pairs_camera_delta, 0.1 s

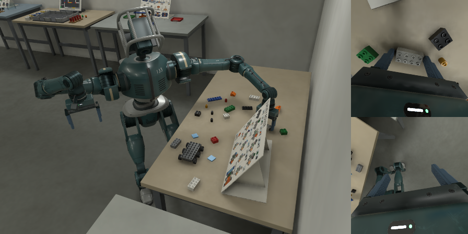R -391 23 1218, 7 81 58, -93 26 -25, 110. L 509 48 1572, 8 82 57, -70 -36 61, 78. Base. Camera 996, -7 -81 -58

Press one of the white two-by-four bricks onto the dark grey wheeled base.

L: position x=+0 y=+0 z=+0 grip=-40
